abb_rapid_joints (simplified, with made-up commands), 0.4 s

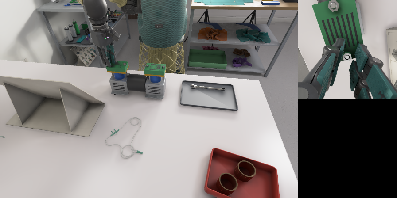R joints 140 31 39 101 130 68 167, 742 -188 177, 0 0 -100, 82 -57 0, 20. Torso joints 434. Base. Camera 1403 111 603, -69 -13 -71, -13 99 -5
MoveAbsJ [140.1,31.4,38.8,100.7,129.9,68.2,166.7], v10, fine, tool0;
g_MoveTo 20.2;
Set_torso [433.9];
Set_base [0.0,0.0,0.0];

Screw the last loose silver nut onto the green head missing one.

MoveAbsJ [136.1,35.0,45.7,100.8,124.4,72.5,135.3], v80, fine, tool0;
Set_torso [433.1];
Set_base [-0.1,0.0,0.0];
